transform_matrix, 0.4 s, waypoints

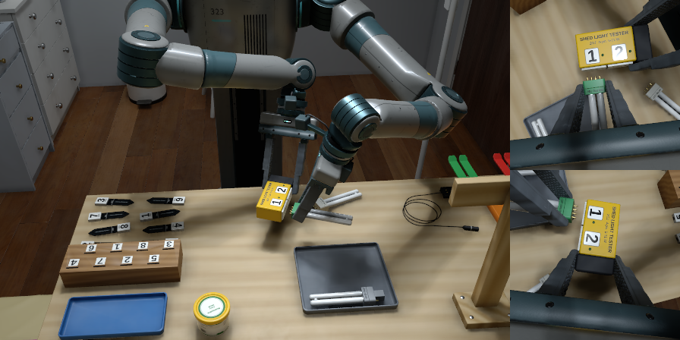R 522 113 93, 48 -13 -87, -25 -97 1, 60. L 615 159 105, -8 -35 -93, -97 23 0, 36. Camera 1446 115 837, -80 -5 -60, -4 100 -3
right matrix: 0.841 -0.245 0.483 0.522 -0.208 -0.969 -0.129 0.113 0.500 0.008 -0.866 0.093; gripper: 0.060
left matrix: -0.220 -0.972 -0.081 0.615 -0.907 0.234 -0.350 0.159 0.360 -0.003 -0.933 0.105; gripper: 0.036

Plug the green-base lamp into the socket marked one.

right matrix: 0.839 -0.235 0.491 0.527 -0.202 -0.972 -0.121 0.114 0.506 0.002 -0.863 0.098; gripper: 0.050
left matrix: -0.220 -0.972 -0.081 0.615 -0.907 0.234 -0.350 0.158 0.359 -0.003 -0.933 0.105; gripper: 0.028
